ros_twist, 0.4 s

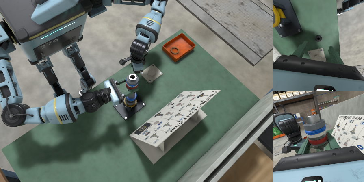R 530 143 1067, 18 98 0, 98 -18 -1, 53. L 409 264 901, -1 -3 -100, -90 44 -1, 72. Camera 877 -201 1989, -30 33 -90, 61 78 8

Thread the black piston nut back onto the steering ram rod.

right_twist: {linear: {x: 0.001, y: 0.008, z: -0.100}, angular: {x: 0.00, y: 0.00, z: 0.00}}
right_gripper: {position: 0.044}
left_twist: {linear: {x: 0.000, y: 0.001, z: -0.082}, angular: {x: 0.04, y: -0.02, z: 0.01}}
left_gripper: {position: 0.072}
